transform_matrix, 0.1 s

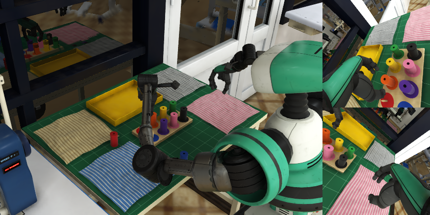R 511 -262 950, -1 0 -100, 100 1 -1, 38, tips 15 20 124, 24 73 125, 7 73 125, -10 41 66, -22 39 60. L 636 11 906, 2 -2 -100, -74 67 -3, 51, tips 15 -14 125, 24 -80 125, 6 -80 126, -10 -40 66, -22 -40 59. Base. Camera -272 853 1764, 58 -58 -57, -68 -73 4
right matrix: -0.009 1.000 -0.008 0.511 1.000 0.009 -0.004 -0.262 -0.003 -0.008 -1.000 0.950; gripper: 0.038; thumb: 0.015 0.020 0.124; index: 0.024 0.073 0.125; middle: 0.007 0.073 0.125; ring: -0.010 0.041 0.066; little: -0.022 0.039 0.060
left matrix: -0.675 -0.737 0.020 0.636 -0.738 0.675 -0.024 0.011 0.004 -0.031 -1.000 0.906; gripper: 0.051; thumb: 0.015 -0.014 0.125; index: 0.024 -0.080 0.125; middle: 0.006 -0.080 0.126; ring: -0.010 -0.040 0.066; little: -0.022 -0.040 0.059
base: 0.000 0.000 0.000

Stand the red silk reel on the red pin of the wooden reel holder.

right matrix: -0.011 1.000 -0.007 0.511 1.000 0.011 -0.004 -0.262 -0.004 -0.007 -1.000 0.950; gripper: 0.039; little: -0.021 0.039 0.060
left matrix: -0.656 -0.755 0.015 0.639 -0.755 0.655 -0.016 0.041 0.002 -0.022 -1.000 0.917; gripper: 0.052; index: 0.024 -0.081 0.125; ring: -0.010 -0.041 0.065; little: -0.021 -0.040 0.059
